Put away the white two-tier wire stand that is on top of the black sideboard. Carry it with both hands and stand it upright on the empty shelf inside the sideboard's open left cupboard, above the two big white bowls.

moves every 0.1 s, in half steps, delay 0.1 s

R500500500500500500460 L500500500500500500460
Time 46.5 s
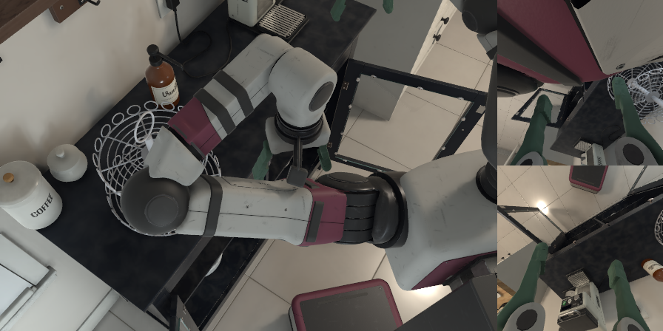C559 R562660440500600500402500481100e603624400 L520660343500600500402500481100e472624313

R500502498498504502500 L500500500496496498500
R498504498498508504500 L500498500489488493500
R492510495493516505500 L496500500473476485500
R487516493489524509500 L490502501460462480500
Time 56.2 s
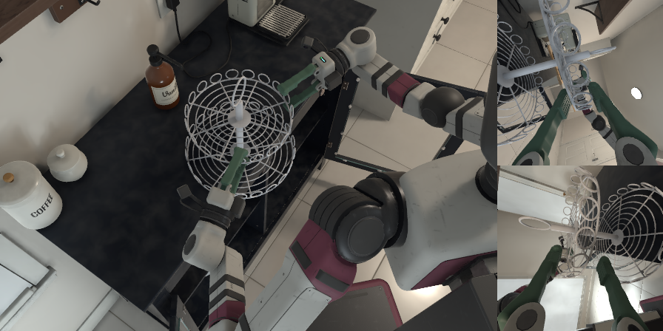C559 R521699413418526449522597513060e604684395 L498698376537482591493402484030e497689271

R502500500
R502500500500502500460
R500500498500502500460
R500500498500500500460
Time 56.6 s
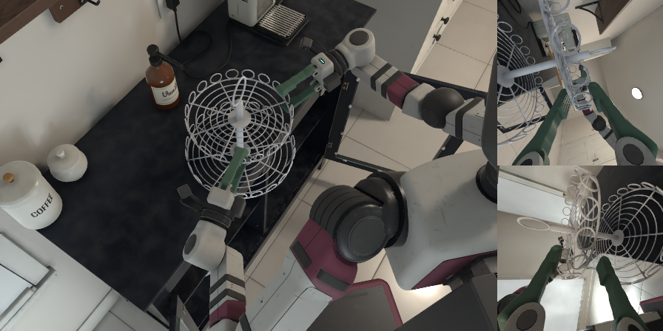C559 R521699413417526450522597513060e604685394 L498698376536483592494402484030e497689271

hold
R502498500502500500460
R502498500502500500465
hold
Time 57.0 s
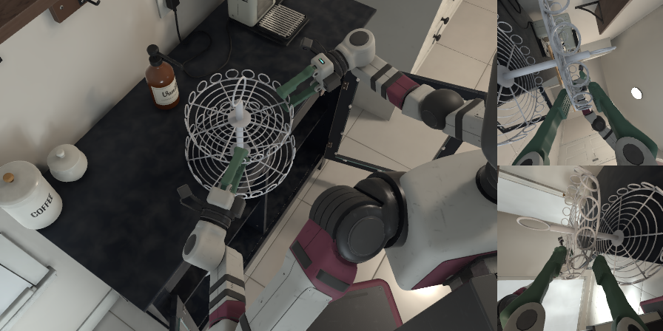C559 R521699413417526450522597514037e604685394 L498698376536483592494402484030e497689271

hold
hold
hold
hold
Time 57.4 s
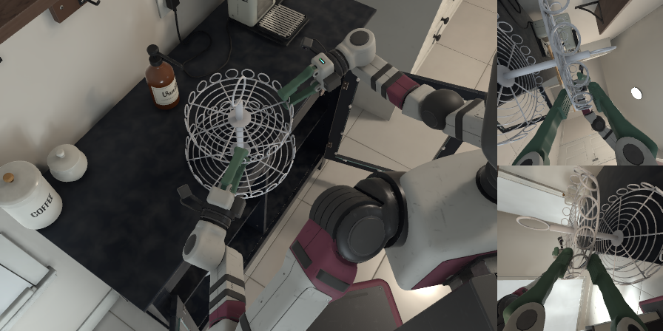C559 R521699413418527450523596514026e604685395 L498698376536483591494402484030e497689271

R500490500 L500488500
R504482498498500502500 L504478496502500498500
R521476488 L521472488500500500500
R543476478 L543470478500500500500
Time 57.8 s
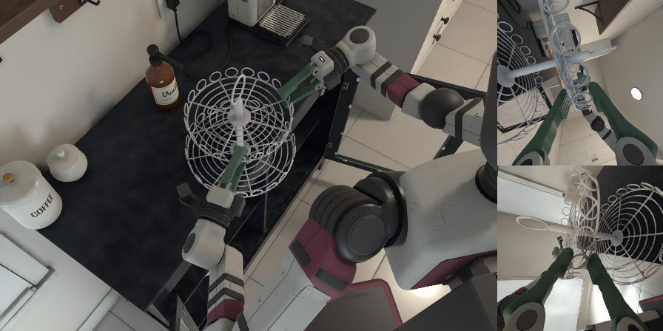C559 R521697413418527450523596514025e605688394 L498696376536484592493401485029e495684269

R568484465 L568478465
R585492455 L583488457504502500500
R592496452498500502500 L589490455504504500500
R592498454498500502500 L587492455
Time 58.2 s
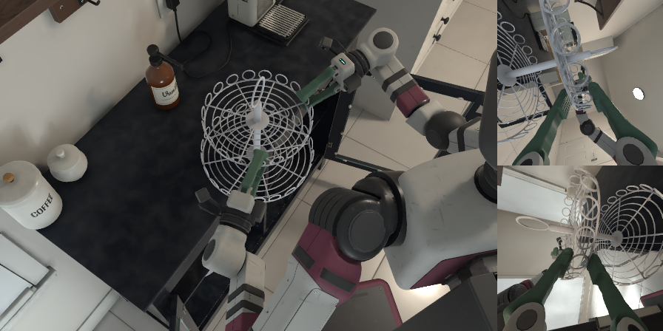C559 R536694405417527451523596514025e614703385 L513693369536486592493401488029e510686260

R589500455498502502500 L585496459506506501500
R589502455 L585498461
R589500455500502502500 L585498461506508501500
R589500457500502502500 L585496461506508501500
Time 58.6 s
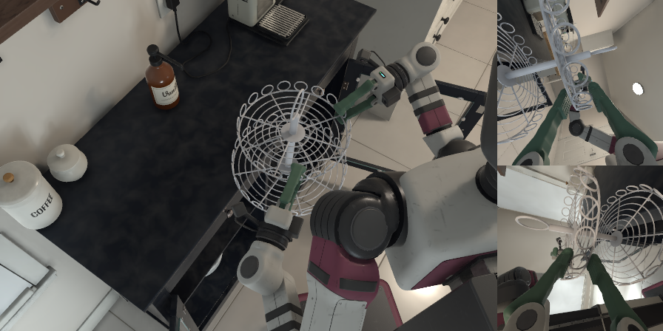C559 R555694396416527453524596513025e624714376 L531693360538486591493401488029e535690254

R579498460498502502500 L574496466506506499500
R564498469498502502500 L559496474504506498500
R543496478 L540496484
R523496488500500502500 L523494490506504499500
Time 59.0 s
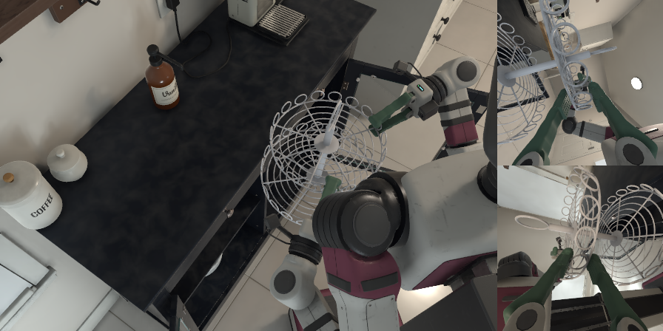C559 R571694388414527456524596512025e634718371 L546692354542486590493401488029e554688254

R509496493
hold
hold
hold
